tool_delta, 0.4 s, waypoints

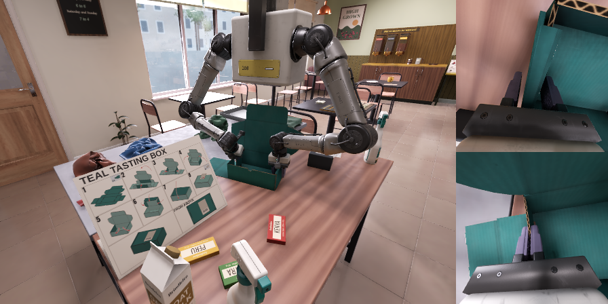R 42 536 1042, 29 78 56, 89 -1 -46, 2. L 241 564 901, 5 100 -3, -89 6 46, 37. Base. Camera 613, -1 44 90, 100 3 0

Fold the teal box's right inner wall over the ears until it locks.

R496500504500498500498 L501488500507500500473 B500500500
